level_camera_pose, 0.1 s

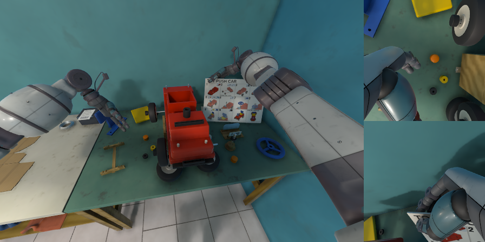R 203 357 838, -82 50 -28, 0 49 87, 2, tips 22 43 152, 34 66 154, 10 65 154. L -291 412 447, 70 50 -51, 24 -84 -48, 119, tips 21 28 143, 30 -144 144, 5 -144 145. Base. Head -9 41. Camera 1412, 0 66 75, 100 0 0
R551589460418550472500549587002t500500500i500500500m500500500 L427603362570550449524416452119t500500500i500500500m500500500 B500500500 E500500

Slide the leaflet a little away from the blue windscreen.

R551589460418550472500549587015t500492501i500513501m500511500 Lt500500499i500499500m500499500 E499500
